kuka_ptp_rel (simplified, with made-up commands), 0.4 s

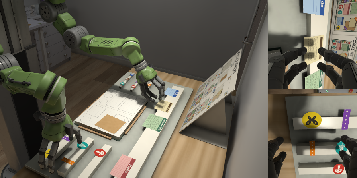R joints 13 -20 60 67 129 136 25, 451 -283 70, 0 0 -100, -2 100 0, 121, tips 19 -68 147, 18 68 147, -18 69 147, -18 -68 147. L joints -4 -19 58 61 156 77 -17, 613 173 77, 57 1 -82, 82 0 57, 22, tips 18 19 147, 18 -19 146, -18 -19 146, -18 19 146. Torso joints 747. Base. Camera 868 -663 657, -35 77 -53, 90 43 5

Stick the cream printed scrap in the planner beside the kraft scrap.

R: PTP_REL {A1 0.01, A2 0.04, A3 -0.10, A4 0.00, A5 0.08, A6 -0.11, A7 0.06}
R: GRIP(93.5)
R: SET_thumb({thumb_x 0.0, thumb_y 6.2, thumb_z 0.1})
R: SET_index({index_x 0.0, index_y -12.3, index_z 0.2})
R: SET_middle({middle_x 0.0, middle_y -12.1, middle_z 0.2})
R: SET_ring({ring_x 0.0, ring_y 12.5, ring_z 0.2})
L: PTP_REL {A1 0.04, A2 2.17, A3 -3.94, A4 -2.22, A5 1.62, A6 -4.91, A7 1.84}
L: GRIP(22.6)
